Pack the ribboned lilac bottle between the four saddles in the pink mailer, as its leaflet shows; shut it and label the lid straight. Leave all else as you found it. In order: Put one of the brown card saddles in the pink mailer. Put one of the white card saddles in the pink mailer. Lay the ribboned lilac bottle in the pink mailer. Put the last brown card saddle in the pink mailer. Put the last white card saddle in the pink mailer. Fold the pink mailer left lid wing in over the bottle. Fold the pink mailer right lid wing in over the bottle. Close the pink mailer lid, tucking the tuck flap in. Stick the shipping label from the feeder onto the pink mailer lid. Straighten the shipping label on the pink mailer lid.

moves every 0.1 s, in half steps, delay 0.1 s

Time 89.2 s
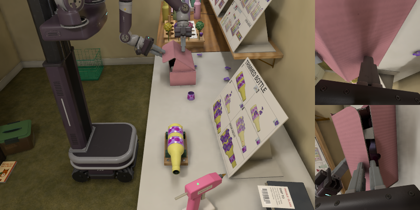C535 R503662604585552497448586502015e452565606 L530660606497585447600500495000e477571645

R497482500500500514500 L493498499
R484492499 L479500499
R473496499 L467500500
R467496500 L460500501
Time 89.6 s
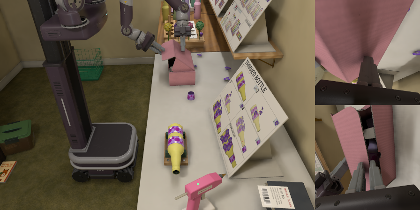C535 R502659604580560498440580502014e452556604 L529659606498585447600500495000e476569645

R466496501 L460500501
R469496501 L462500500
R477498501 L470500499
R484498499 L477500501
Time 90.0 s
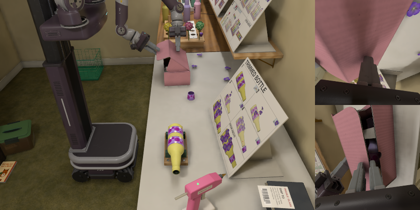C535 R495659605580560498440580502014e449555607 L522659606498585447600499495000e473564645

L494498500500498503500
R497498500 L510496501500496503500
L528508499500496500500
L538520498
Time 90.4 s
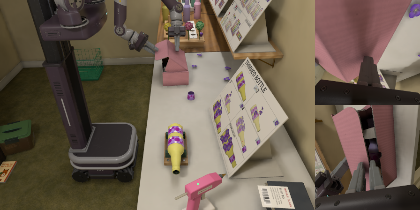C535 R493659605580559498441580502014e447556608 L523659606498585447600501497000e473564645

L535530498
L528532499
L516520498
L506506500
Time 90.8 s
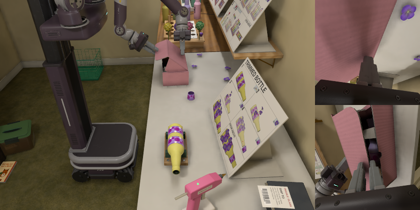C535 R493659605580559497441580502014e447556608 L529666606497585447600501497000e476574645

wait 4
L499498499
hold
L499498499
hold
hold
R501500499501496496500 L501502501500498500500
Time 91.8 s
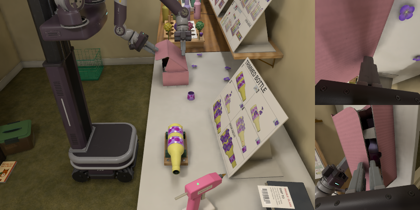C535 R493659605580559497441581502014e447556608 L530666606498585447600500497000e477575645

R503500500500494492500 L504504504500496500500
R506504500498496484500 L502506504500496500500
R510506498499498477500 L499504501
R511510497501500473500
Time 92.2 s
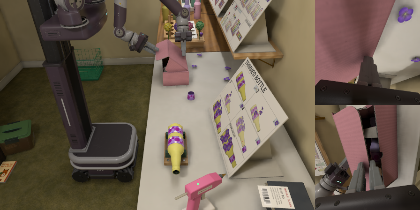C535 R494659605583556500444583500014e448559609 L531667607499585447600501499000e477576646

R513512498500500467500
R514512500500500465500
R513514498499500466505
R510516498499500477500 L494504500
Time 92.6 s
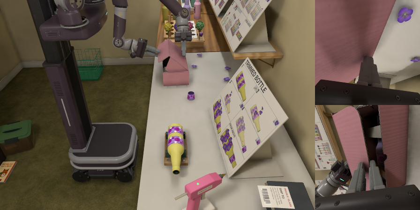C535 R497662605594533500467594500014e446574610 L531667607500584447600500500000e477577646

R507518498500500492507
R508518500500500500500
R508520500500500503507
R508518500500500506500
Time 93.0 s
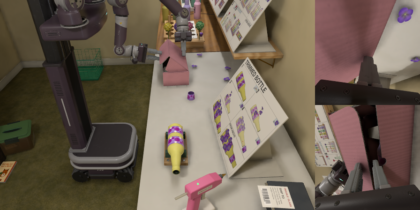C535 R499666604597524500476597500026e446584610 L531667607500584446600500500000e477577646

R507516498500500508507 L494504500
R506516500500500508500
R506516500500500506506
R504514498500500506500
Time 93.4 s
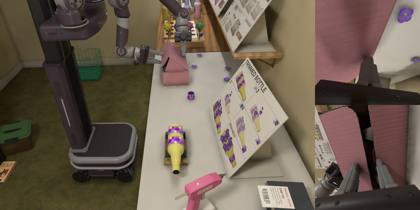C535 R501670604596527500473596500040e448585608 L531667607500584446600500500000e477577646

R504510498500502506500
R503506500
R501502499500500503500
hold
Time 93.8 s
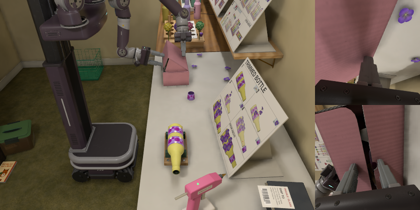C535 R502672604595530499470595500046e448586608 L531667607500584446600500500000e477577646

hold
hold
R501500499500500500500 L496502499
R503502497500500497500
R503504497 L494502500
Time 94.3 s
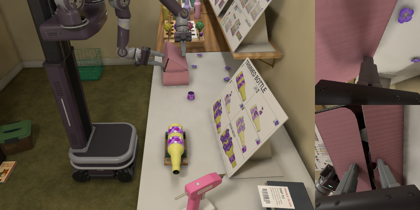C535 R502672604595530500470595500046e449586608 L531667607500584447600500500000e477577646

R501506499 L494504500
R499508499500502497500 L493504499
R499510499500502494500 L493504499
R499510499500500494500 L493506499
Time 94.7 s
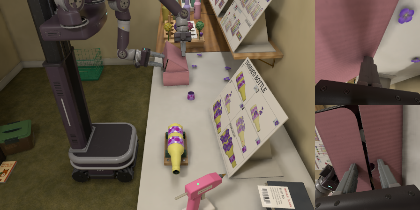C535 R502674604596527500473596500046e448589608 L530667607500585447600500500000e477577646

R499512499500500494500 L493506499
R499512499500500494500 L493506499
R500510500 L493506499
R501510499 L493506499
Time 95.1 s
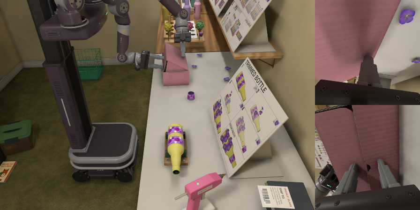C535 R502677604597523500477597500046e447594607 L530668607500584447600500500000e477577645

R501508499 L493506499
hold
hold
hold
R501502499 L490502499
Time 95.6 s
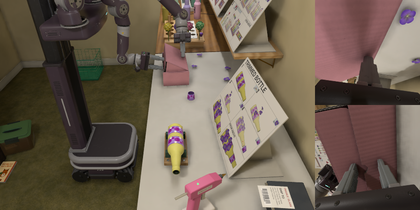C535 R502678604597522500478597500046e446596607 L530668607500584446600500500000e476577645

L484500499
R503502500 L479500499
R503504500 L476500499
R503504500502500504500 L472500498
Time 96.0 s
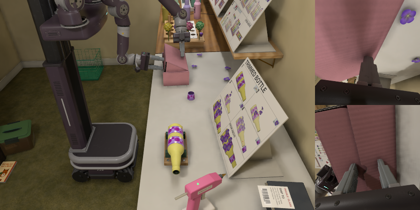C535 R502678604597522500478597500046e446597607 L529668607501584446600499500000e476575645

L470502499
L474504498
hold
L484506499
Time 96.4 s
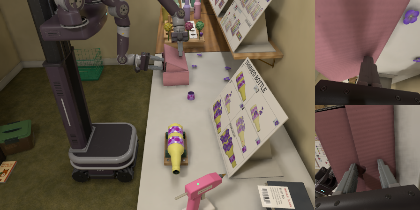C535 R501679604597523500477597500046e446597607 L526667607501584446600498500000e475573645

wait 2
R504500501499500504500
R504498501500500508500
R506498500500500511500
R507498501500500508500
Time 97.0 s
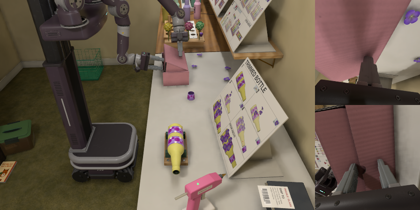C535 R501679604597525500475597500046e447595607 L526667607501584446600499500000e475573645

R506498500500500506500
hold
R497500500500500494500 L482504499502500504500
R490500502500500489500 L479504499
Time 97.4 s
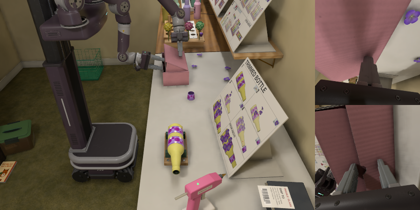C535 R502679604596529500471596500046e448593607 L526667607501584446600499500000e475573645

R486498500500500492500 L473504499500500503500
R486496500 L472506498
R484498499 L472510498
R480494498501500501500 L472514498
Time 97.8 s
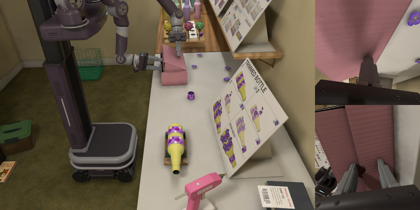C535 R499679604597524500476597500046e445597608 L523667607502584446600499501000e473571645

R471482487502500510500 L474516498
R464466474499500518500 L479518499
R468460464498500526500 L487514499
R476460461501500528500
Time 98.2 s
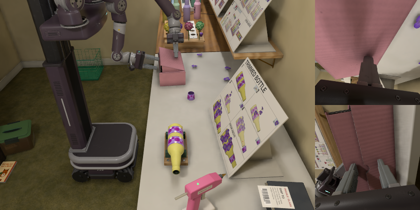C535 R493676602595531501469595500046e444590610 L520669607501584446600499501000e472571645

R482466464501502525500
R485474472499502518500
R490486485
R496494496
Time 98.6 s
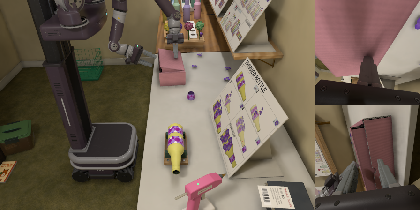C535 R489669595588547500453588500046e448574606 L520669607501584446600500500000e472571645

R499498499500500500500
hold
R499498499
L493502499
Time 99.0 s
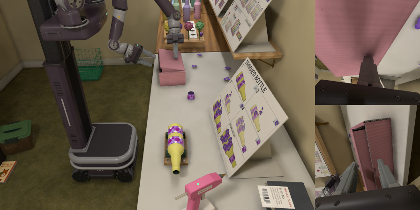C535 R488668594588548500452588500046e449573605 L520669607501584446600500500000e472571645

L492492500501498501500
L484480502501496501500
L463472501
L441472499
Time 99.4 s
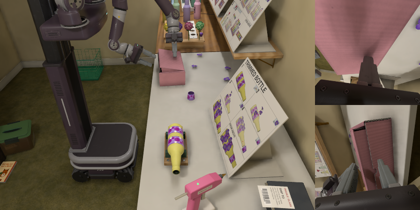C535 R488668594588548500452588500046e449573605 L517667607501585447600500502000e471568645

L432484499
L438496499
L458508498
L479516499
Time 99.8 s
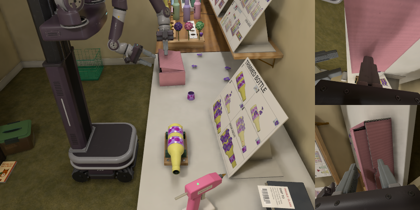C535 R488668594588548500452588500046e449573605 L505665607501585447600500503000e465560645

L490520499
L493516499
L493510499
hold
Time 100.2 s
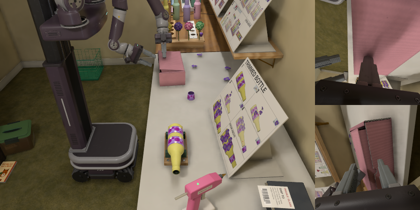C535 R488668594588548500452588500046e449573605 L503668607501584447600500502000e464562645

hold
hold
L496506499
L494514500
L494518500
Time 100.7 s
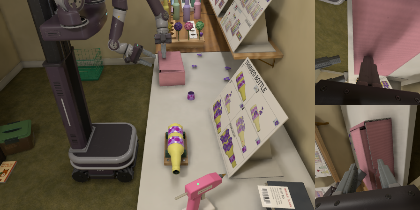C535 R488668594588548500452588500046e449573605 L503669607501585447600500502000e464563645

R499498499 L496516499
L497512500
L497508500
hold
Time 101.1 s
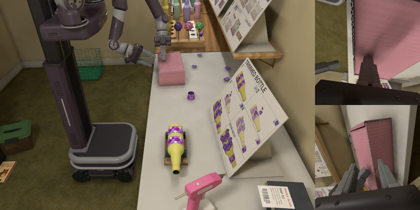C535 R488668594588548500452588500046e449573605 L502672607501584447600500502000e464566645

hold
hold
R501490482509506508484 L497466500
R502478460518512519500 L496432507506500500500
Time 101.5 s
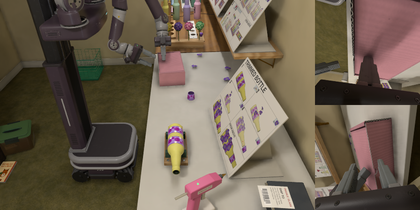C535 R488668594587549500451587500046e449573605 L502672607501584447600501502000e464566645

R501468441526520528500 L487430531523500497500
R501462429534526534500 L471452563539500493500
R501460424538532539500 L463474580549500494500
R501458424539534537500 L461490585554504498500
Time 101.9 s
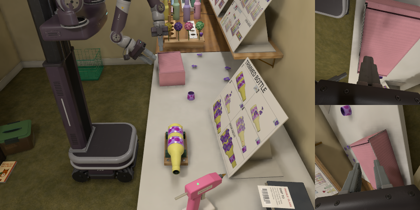C535 R489661581575567500436572527030e457558590 L498660616504593464600497502000e460550645

R501462432535532533500 L465498575550506500500
R500466442528530529500 L472498562540506502500
R500472453521530525500 L475496550526506505500
R500478462513528518500 L477498542516506507500
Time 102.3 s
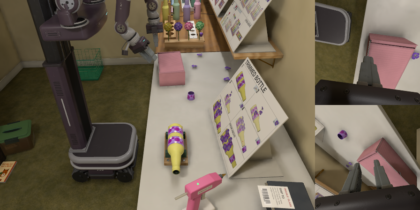C535 R489653567558582502432547557030e458538568 L491660631503600494600497498000e461540642

R499482472507522513500 L485498527509504505500
R498486482505514510500
R498494490503508506500 L497498503
hold
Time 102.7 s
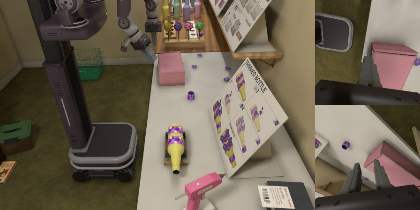C535 R489650561550587499437537568030e456531562 L489660636500600499600500495000e462539642

hold
hold
hold
B501497500
B502492500
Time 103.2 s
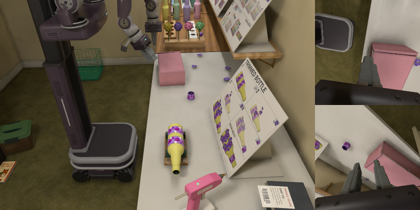C535 R489650561550587499438537569030e456531562 L489660636500600499600500495000e462539642

B503486500
R498498496500500500500 B504480500
B505474500
R498500496 B506468500
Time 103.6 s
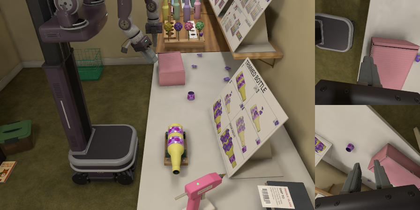C535 R490650554550587499438537569030e457531557 L490660629500600499600500495000e463539637

B507463501
B509458501
B510453500
B510449500
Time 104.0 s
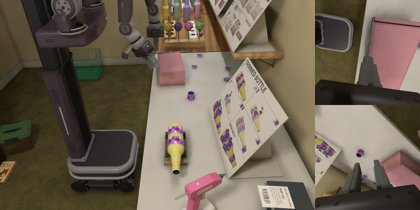C535 R492650540550587499438537569030e459531541 L492660615500600499600500495000e465539621

B511445500
B512441500
B513437501
B514434501
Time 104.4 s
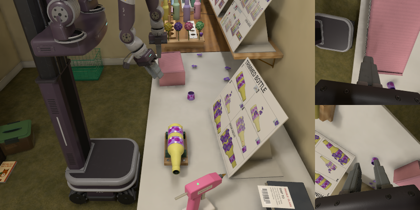C535 R497650513550587499438537569030e463531518 L496660588500600499600500495000e469539598

B514432500
B514430500
B515429501
B515428501
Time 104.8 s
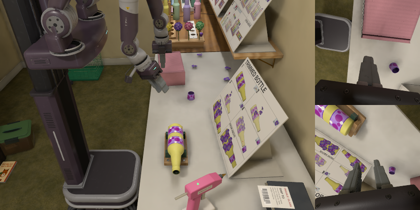C535 R501650483550587499437537569030e467531488 L501660558500600499600500496000e473539568

B515427500
B515427500
B515427500
B515428500
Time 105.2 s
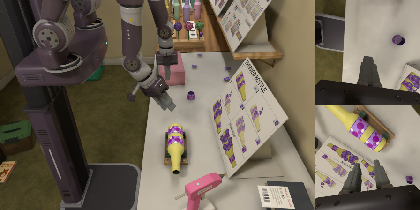C535 R507650452550587499437537569030e473531457 L506660527500600499600500496000e478539537

B514429501
B514431501
B513434500
B513437500
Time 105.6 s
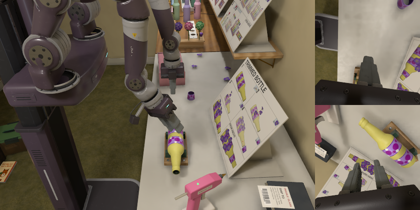C535 R511650421550587499437537569030e478531426 L511660496500600500600500496000e483539506

B512440501
B512444501
B511448500
B510452500
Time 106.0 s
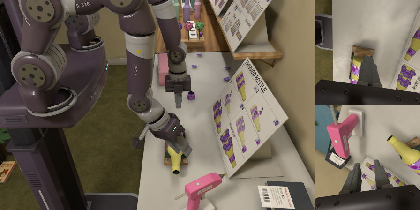C535 R515650396550587499437537569030e482531400 L515660471500600500600500496000e487539480

B509457500
B508462500
B506467500
B505473500
